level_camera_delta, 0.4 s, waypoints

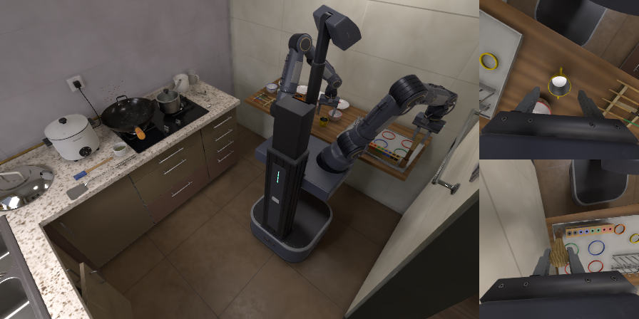R 834 832 919, 0 100 0, -68 0 74, 32. L 504 950 1302, 0 100 0, -93 0 36, 76. Base. Camera 1782, -2 72 70, 100 3 0

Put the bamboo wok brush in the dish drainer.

R500509500500500500494 L500500500 B500500500
